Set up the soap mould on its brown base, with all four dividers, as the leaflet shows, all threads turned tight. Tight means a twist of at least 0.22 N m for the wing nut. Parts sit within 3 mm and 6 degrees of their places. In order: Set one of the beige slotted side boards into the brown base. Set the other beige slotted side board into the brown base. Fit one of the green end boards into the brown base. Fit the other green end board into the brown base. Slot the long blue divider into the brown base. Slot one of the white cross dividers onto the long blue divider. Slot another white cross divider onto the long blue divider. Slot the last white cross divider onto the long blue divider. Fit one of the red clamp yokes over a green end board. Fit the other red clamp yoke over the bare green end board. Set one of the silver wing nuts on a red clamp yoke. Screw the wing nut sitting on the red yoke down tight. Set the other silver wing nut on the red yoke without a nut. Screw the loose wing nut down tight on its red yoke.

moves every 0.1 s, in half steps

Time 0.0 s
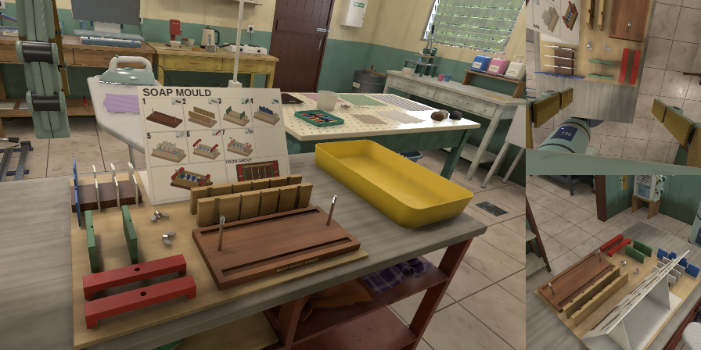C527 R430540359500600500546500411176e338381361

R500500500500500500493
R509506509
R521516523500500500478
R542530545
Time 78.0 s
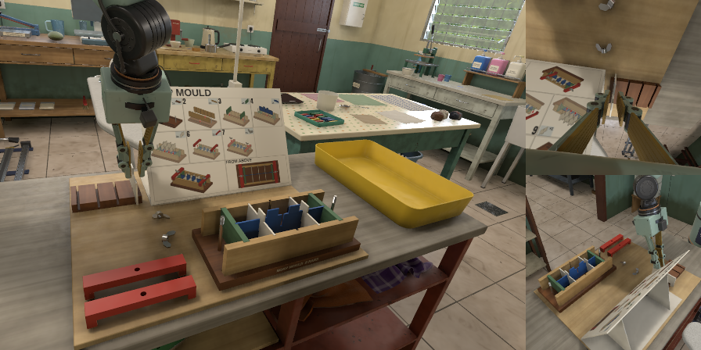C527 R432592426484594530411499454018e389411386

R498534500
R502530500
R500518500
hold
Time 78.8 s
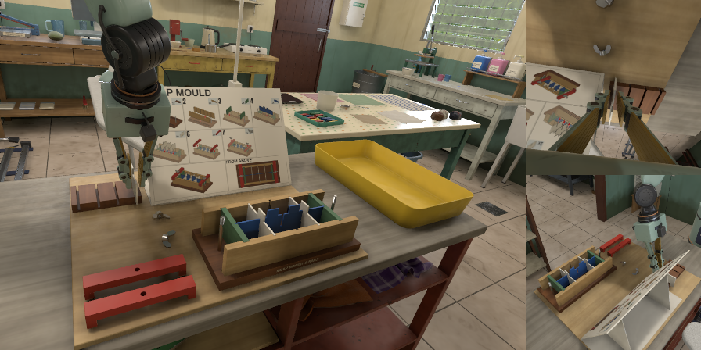C527 R431599426484594530411500454017e393414387

hold
hold
hold
hold
hold
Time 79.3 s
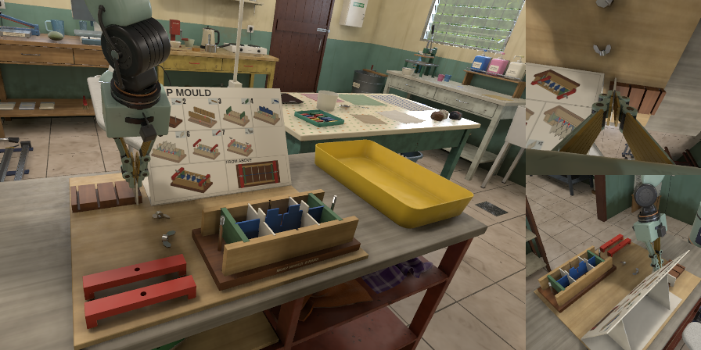C527 R431599426484594530411500454003e393414387

R500480500
R501460496
R513450478
R529456458
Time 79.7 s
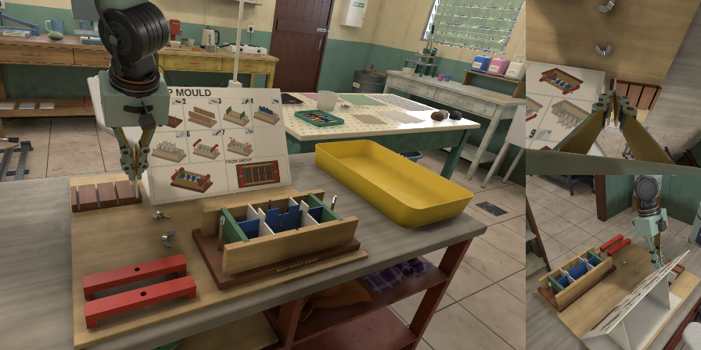C527 R433592424485594530411501454003e388410385

R546462432
R559464414
R570464406
R577464411
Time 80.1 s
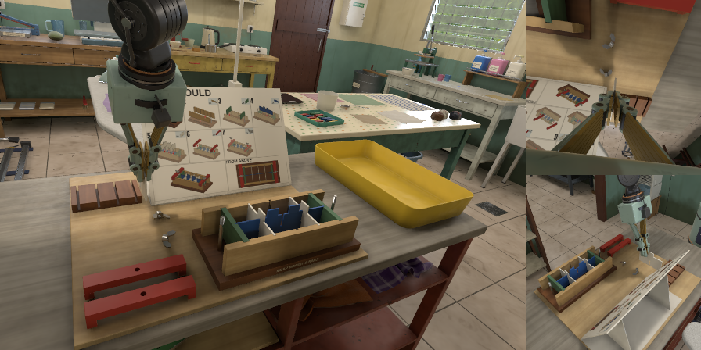C527 R444584407484594532411501454003e389409373

R587466424
R597466439
R607464456
R613464467
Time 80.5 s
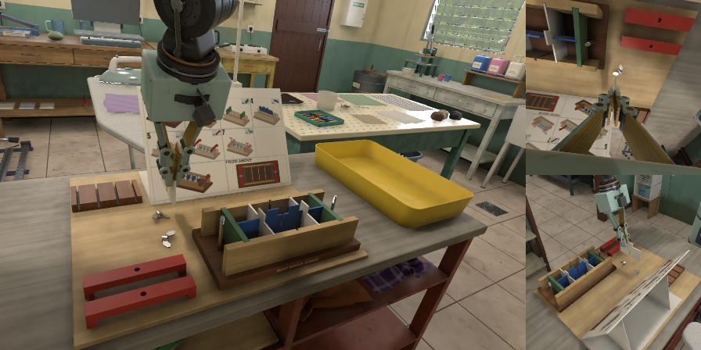C527 R465575393483594531412499453003e395413365

R616466481
R618466489
R618466495
R619466499
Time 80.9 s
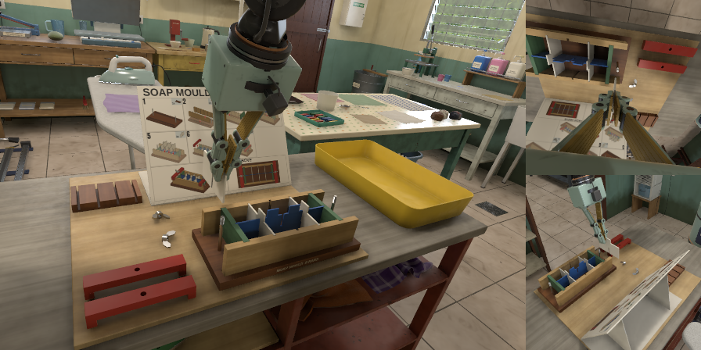C527 R489567390482594530412498453003e405423363

R619468503
R620474505
R613492503
R600514505
